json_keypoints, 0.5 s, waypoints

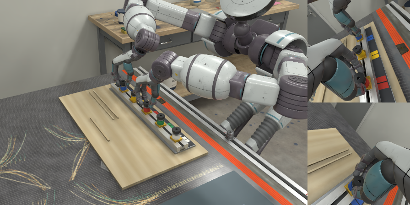R 693 -206 91, 2 -1 -100, 45 -89 2, 23, tips 20 35 153, 34 78 155, 9 79 154. L 692 15 90, 2 -3 -100, -21 98 -3, 24, tips 21 -35 153, 34 -80 154, 9 -79 154. Base. Camera 1296 1041 806, -45 -73 -52, -85 52 1
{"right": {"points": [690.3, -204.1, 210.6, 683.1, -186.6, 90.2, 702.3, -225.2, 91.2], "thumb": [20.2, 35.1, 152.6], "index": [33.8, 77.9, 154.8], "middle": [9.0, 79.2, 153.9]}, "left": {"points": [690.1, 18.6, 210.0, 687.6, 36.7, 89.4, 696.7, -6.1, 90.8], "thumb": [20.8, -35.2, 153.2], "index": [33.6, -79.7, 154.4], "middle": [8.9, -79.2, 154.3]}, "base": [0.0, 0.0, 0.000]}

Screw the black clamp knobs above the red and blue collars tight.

{"right": {"points": [694.1, -202.1, 211.6, 695.4, -192.2, 91.2, 689.1, -220.2, 92.2], "thumb": [21.2, 41.1, 151.6], "index": [32.8, 75.0, 153.8], "middle": [9.0, 77.2, 153.0]}, "left": {"points": [693.3, 18.4, 211.1, 697.6, 28.0, 90.7, 686.1, 1.1, 91.7], "thumb": [20.7, -41.4, 152.1], "index": [33.7, -76.8, 153.5], "middle": [8.9, -76.3, 153.3]}, "base": [0.0, -0.1, 0.000]}
